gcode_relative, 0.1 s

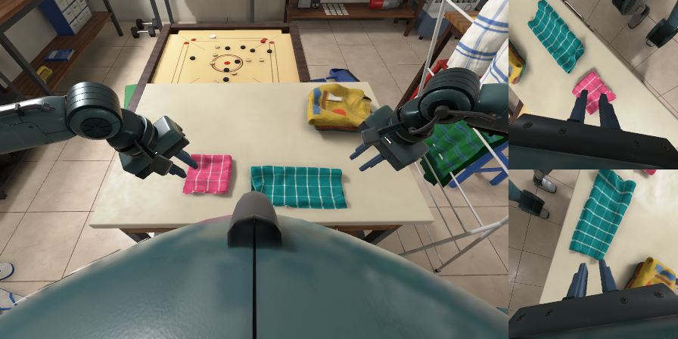R 416 -237 938, 18 19 -96, 78 56 26, 22. L 392 146 944, 19 -35 -92, -46 79 -40, 22. Base. Head 0 55. Camera 101 0 1353, 57 0 -82, 0 -100 0

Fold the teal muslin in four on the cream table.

T1 G91 G1 X-0.1 Y0.1 Z1.0 A-0.3 B0.3 C0.0 S21.7
T2 G91 G1 X-0.4 Y0.9 Z0.9
